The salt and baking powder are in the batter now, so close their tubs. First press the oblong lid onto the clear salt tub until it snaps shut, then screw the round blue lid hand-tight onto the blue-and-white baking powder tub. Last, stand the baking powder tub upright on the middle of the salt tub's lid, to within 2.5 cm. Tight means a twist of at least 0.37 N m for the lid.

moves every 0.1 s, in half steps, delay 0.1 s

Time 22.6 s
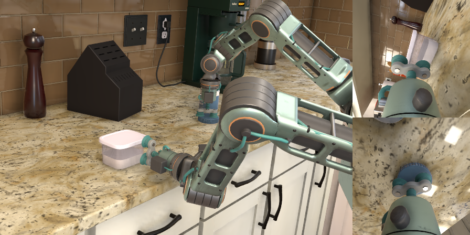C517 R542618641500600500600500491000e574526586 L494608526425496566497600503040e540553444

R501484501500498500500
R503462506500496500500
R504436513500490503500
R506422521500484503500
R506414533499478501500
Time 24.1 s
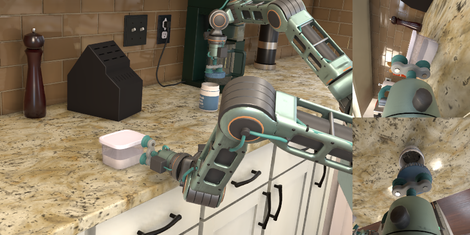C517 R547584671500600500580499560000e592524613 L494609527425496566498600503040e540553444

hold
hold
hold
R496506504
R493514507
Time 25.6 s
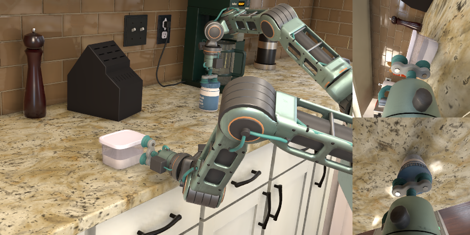C517 R544595674500600501580500561000e588531616 L494609527425496566498600503040e540553444

hold
hold
hold
hold
R500504500499504501500
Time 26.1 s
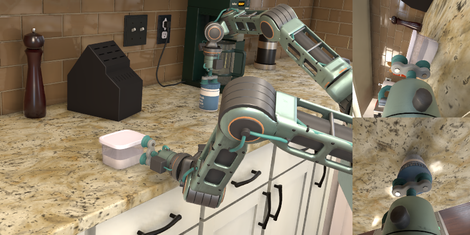C517 R544596675500600501580500561000e588531616 L494609527425496566498600503040e540553444

R500508500497510503500
R500514500497524503500
R499520501499538501500
R497524503499552501500
R497526506496564501500
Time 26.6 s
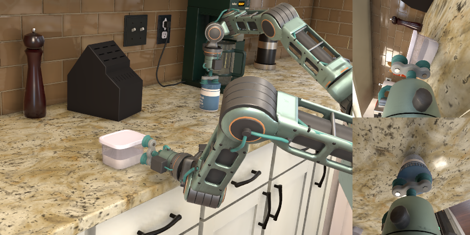C517 R545596675500600501592500538000e589530616 L495608526425496566497600503040e540553444

R497526506496570501500
R498526507496574501500
R498526504499574501500
R498526504499574501500
R498526504499572501500
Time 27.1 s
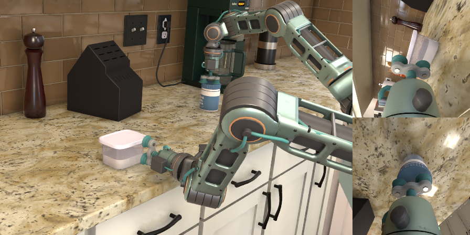C517 R545596676500600500597500476000e591528616 L495608526425496566497600503040e540553444

R500526506499572501500
R498526504499574501500
R500524503499574501500
R500524503499574501500
R500524503497574500500
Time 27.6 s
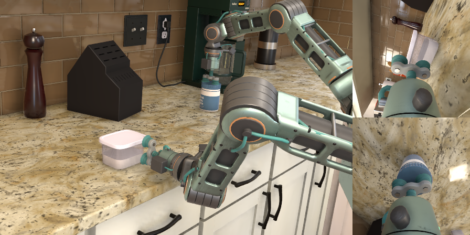C517 R546596676499600500563500423000e594525617 L495608526425496566497600503040e540553444

R500524503500572500500
R501524501500572500500
R500524500497574500500
R500524500497574500500
R500524500500574500500
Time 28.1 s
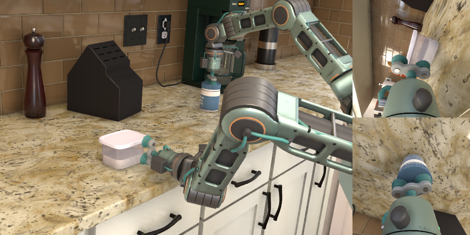C517 R547597677499600500504500400000e597523617 L495608526425496566497600503040e540553444

R500526500500574500500
R500526500499572499500
R499528499499572499500
R499532499499574499500
R499534499499574499500
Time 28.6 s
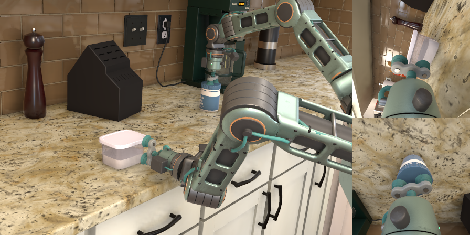C517 R547597676499600500443499418000e599522618 L495608526425496566497600503040e540553444

R499538499499574499500
R497540497499572499500
R497540497499572499500
R497540497499572499500
R497542497497572497500
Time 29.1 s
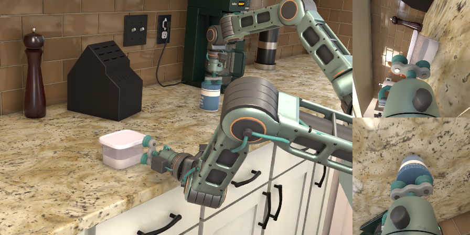C517 R548598675498600500405498469000e602522620 L495608526425496566497600503040e540553444

R497544497497572497500
R497546497497574497500
R497548497497574497500
R494552497496574496500
R496554498496572496500
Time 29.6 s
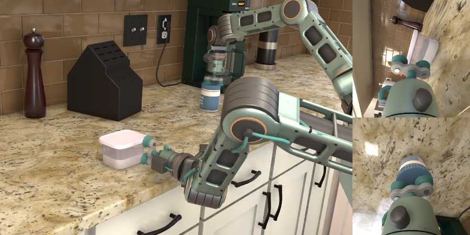C517 R548599674498600501406497533000e603524622 L495608526425496566497600504040e540553444

R496554498496572496500
R493510510497492500500
hold
hold
R501510501
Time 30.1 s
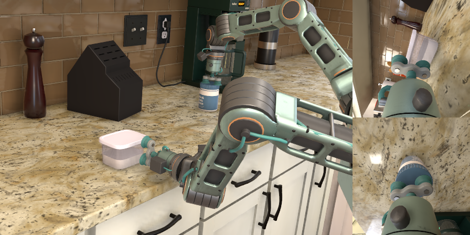C517 R546598675496600501409496541000e604524623 L494608526425496566498600503040e540553444

hold
hold
R500508503 L499504501
R501506501
R501504501
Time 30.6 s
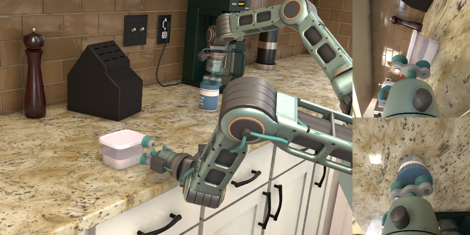C517 R546598675496600501409496541000e604523623 L494609526425496566498600503040e540553444

L500500503
R500508500499508496500
R500512500499518496500
R501520499496532493500
R501528499496542490500
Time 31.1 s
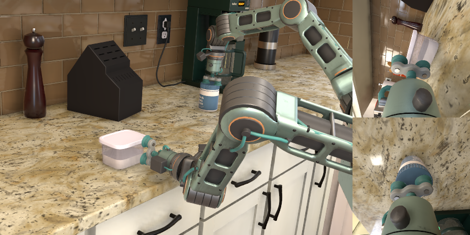C517 R546598674497600501414497551000e604524623 L495608526425496566497600503040e540553444

R500532500497550491500
R500534500496554493500
R499534501495556494500 L495504507
R497534503495556494500
R496534504496558496500
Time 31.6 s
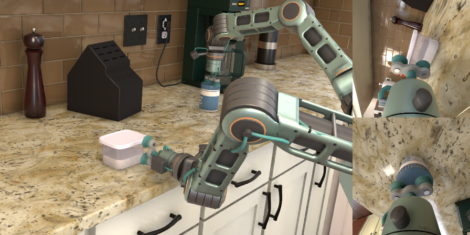C517 R546599673499600501445498584000e602526625 L495608526425496566497600503040e540554444

R497534506497558494500
R495534507497558494500
R495534507496558496500
R495534510497558497500
R495534510497558497500
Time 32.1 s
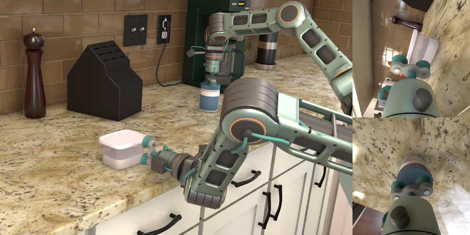C517 R545599673500600501491499600000e601529626 L495608526425496566497600503040e540554444

R495534510497558497500
R495534510497556497500 L495504507
R498536510497548497500
R498536510497538497500
R498536510496524498500
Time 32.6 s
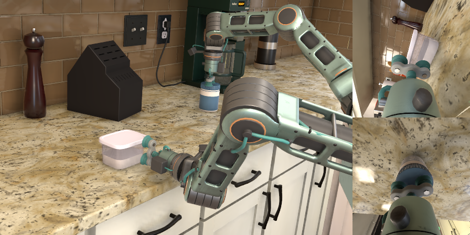C517 R545599673500600501533499594000e599532627 L495608526425496566497600504040e540554444

hold
hold
R498512510
R498492510
R500482508
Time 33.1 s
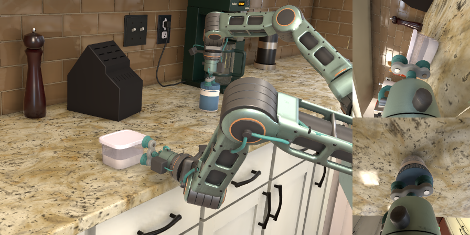C517 R544598674501600500537500593000e598532626 L494609526425496566498600503040e540554444

R500474500
R499466487500498500500
R492464477499496499500
R480464461497492500500
R471468445497488500500
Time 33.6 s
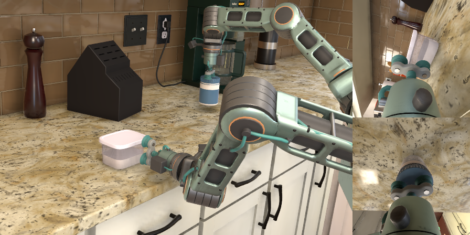C517 R542590670502600501535499594000e596529622 L494609526425496566498600503040e540553444

R463470422497482500500
R460474406496480501500
R457476401496480501500
R454480401496478501500
R453482402497478500500
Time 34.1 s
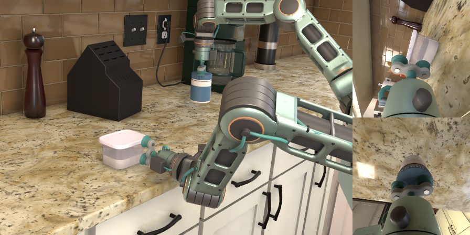C517 R532584647502600500518499598000e595521613 L494609526425496566498600503040e540553444

R453482402497478500500
R453482399496478501500
R453484399496478501500
R453484399497478500500
R453486402497478500500
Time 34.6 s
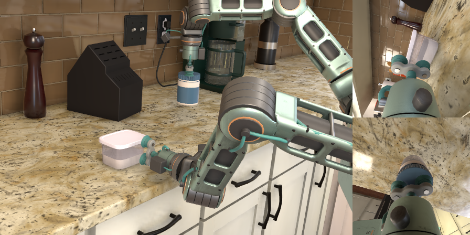C517 R520579621502600501498499600000e589518600 L494609527425496566498600503040e540553444

R453486399496478501500 L500500500
R454488401496478501500
R454488401497478500500
R454490401497478500500
R453490399497478500500
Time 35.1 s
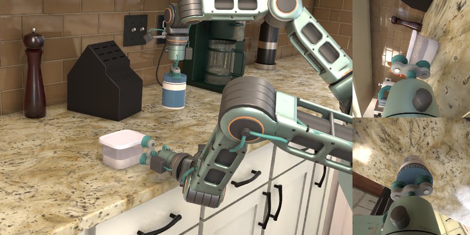C517 R508576595502600500478500598000e581518584 L494609527425496566498600503040e540553444

R453490399497478500500
R454492401497478500500e469520422
R454492401497478500500e470526424
R454494401497478500500e469536425
R453496402497478503500e467546427
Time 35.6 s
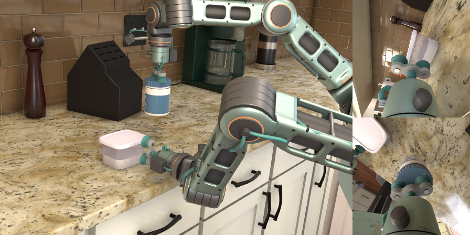C517 R496574568502600501459500591000e572525563 L494609527425496566498600503040e540553444

R453498402496478501500e467556432
R453496402497478500500e466566439
R457498412497480500500e468570453
R463498425497484500500e471568472
R475498447497488500500e478554488
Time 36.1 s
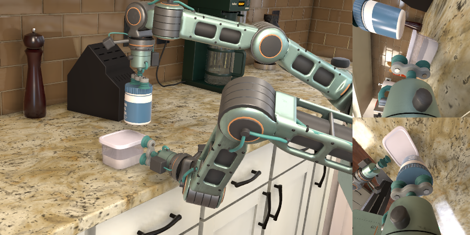C517 R485574544501600500443500582000e564541548 L494609526425496566498600503040e540553444

R486498470497492500500e483540497
R493498487e490520504
Re497506506
R500500503
hold
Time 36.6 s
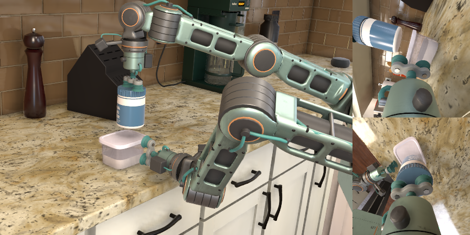C517 R483574539501600500440501580000e562546548 L494609527425496566498600503040e540553444

hold
hold
hold
R504500502
hold
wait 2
